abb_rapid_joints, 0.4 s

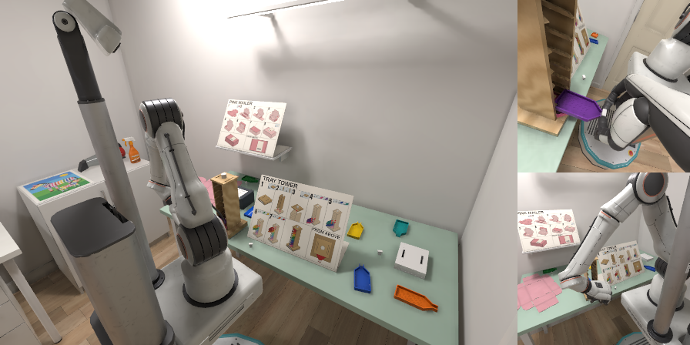R joints -77 23 122 -45 86 161, 242 291 870, 25 -3 -97, -4 -100 2, 3, tips 25 49 154, 26 82 157, 9 64 88, -14 61 80, -31 60 72. Torso joints 527. Base. Camera -230 -496 1561, 66 62 -42, 66 -75 -5
MoveAbsJ [-76.8,23.0,121.9,-44.6,86.4,160.7], vmax, fine, tool0;
g_MoveTo 2.8;
Set_thumb [24.6,49.0,154.2];
Set_index [26.4,82.4,156.7];
Set_middle [9.0,63.8,88.5];
Set_ring [-14.0,61.1,79.5];
Set_little [-31.0,59.5,72.0];
Set_torso [527.3];
Set_base [0.0,0.0,0.0];

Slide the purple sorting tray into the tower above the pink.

MoveAbsJ [-73.8,23.8,120.9,-46.5,85.7,158.6], vmax, fine, tool0;
g_MoveTo 0.0;
Set_thumb [27.2,62.7,148.8];
Set_index [27.8,68.4,148.9];
Set_middle [9.1,63.3,88.7];
Set_ring [-14.4,60.8,79.7];
Set_little [-30.3,59.2,72.5];
Set_base [0.1,0.1,0.0];
